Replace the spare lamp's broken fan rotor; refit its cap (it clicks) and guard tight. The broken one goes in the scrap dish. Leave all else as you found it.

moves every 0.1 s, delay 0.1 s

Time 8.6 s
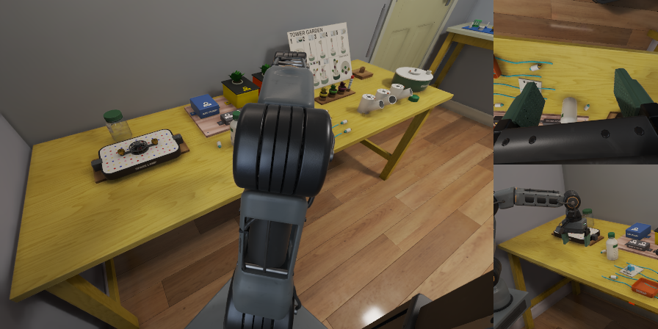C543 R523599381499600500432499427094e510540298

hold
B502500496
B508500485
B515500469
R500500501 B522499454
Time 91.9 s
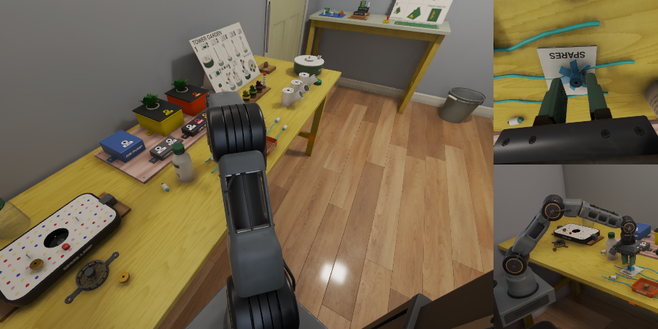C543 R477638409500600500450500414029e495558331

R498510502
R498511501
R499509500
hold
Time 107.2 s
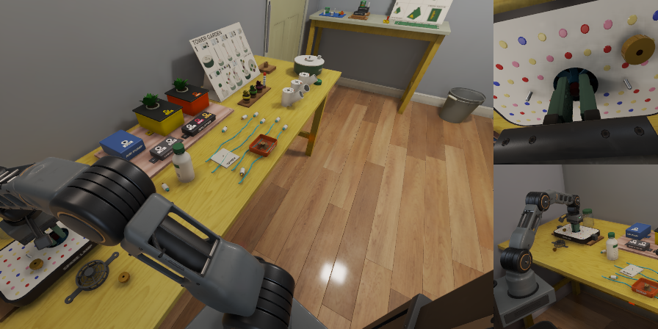C543 R374637322500600500449500414013e452563298

hold
hold
R500500500500500500517
hold
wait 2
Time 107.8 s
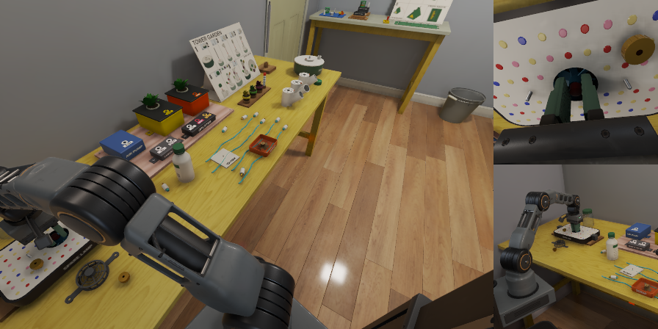C543 R374637322500600500449500414023e452563298

hold
hold
R500499500
R501493499
R502486498
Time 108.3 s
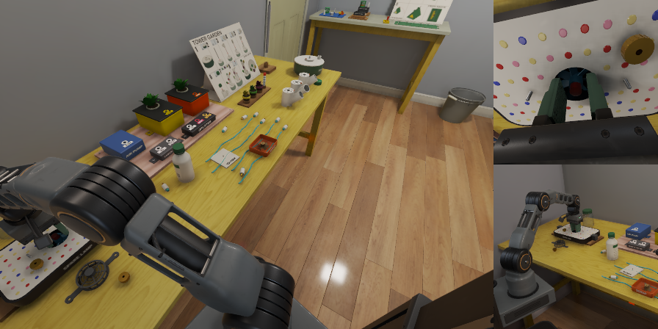C543 R374637322500600500449500414030e452563298

R511483493
R522485485
R532490478
R538496475
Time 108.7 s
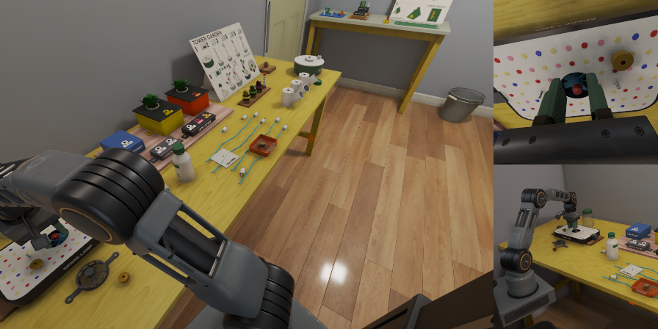C543 R381630317500600500449500414030e457558295

R541499474
R541501473
R536507476
R530513480
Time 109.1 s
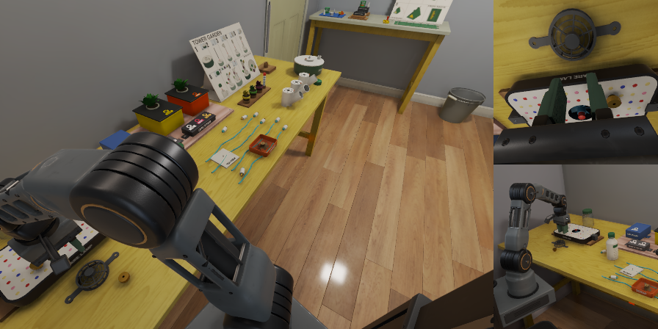C543 R398630306499600500449500414030e472547289

R519516487
R508515495
R502511499
hold
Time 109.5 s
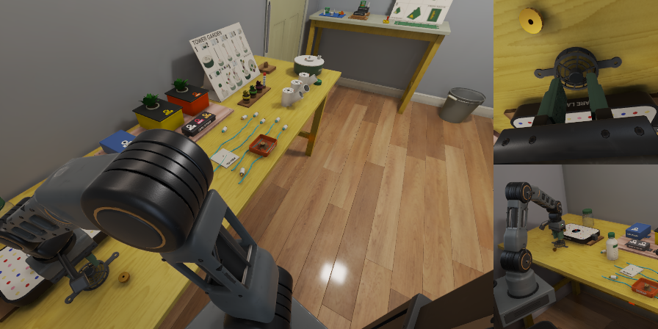C543 R405637302500600500449500414030e477544287

hold
hold
R500505500500501500500
R500511499
R499512499500501500500
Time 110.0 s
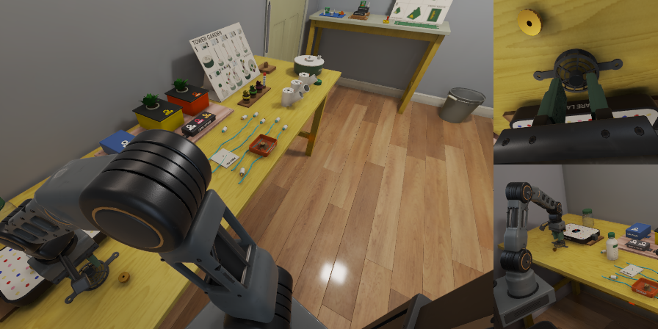C543 R405638302500600500449500414030e476545287

R500510500
R500506501
hold
hold
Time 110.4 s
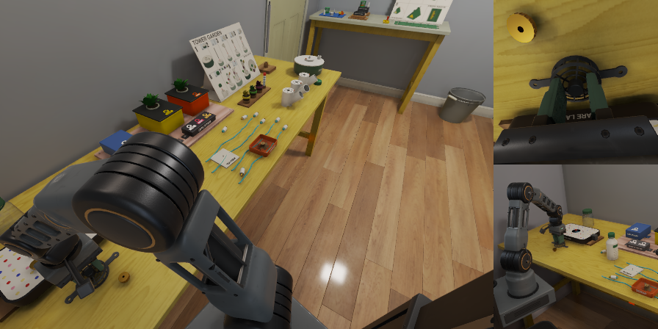C543 R405642302500600500448500415030e474546287

hold
R500500500500500500481
hold
hold
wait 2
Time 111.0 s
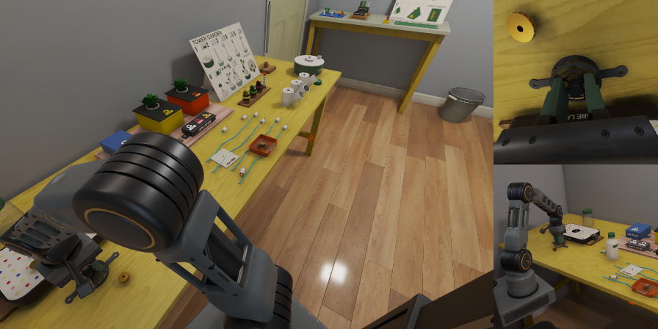C543 R405642302500600500448500415021e474546287

hold
R500495500
R500486500
R499474500
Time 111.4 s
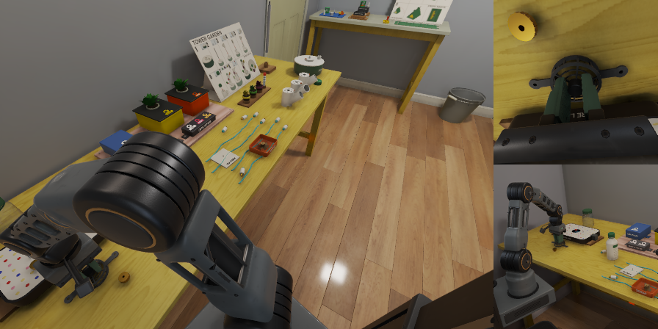C543 R405641302500600500448500415019e475545287

R499461501
R489461508
R472475519
R459490527
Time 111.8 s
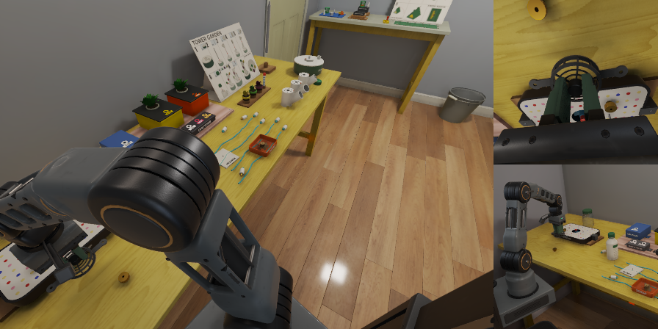C543 R401626304500600500448500415019e479543286

R455497531500499500500
R455500530
R457503529
R466506523
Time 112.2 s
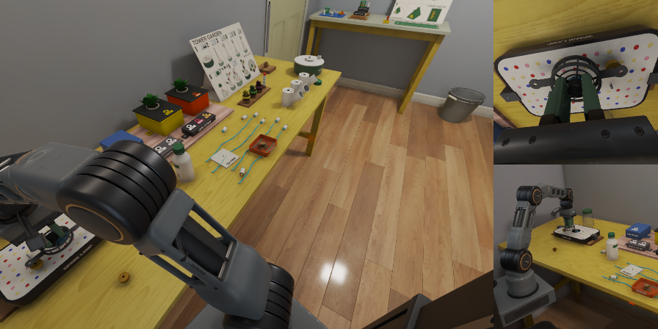C543 R382624316500600500449500414019e463552293

R478510516
R489510508
R496505502
hold
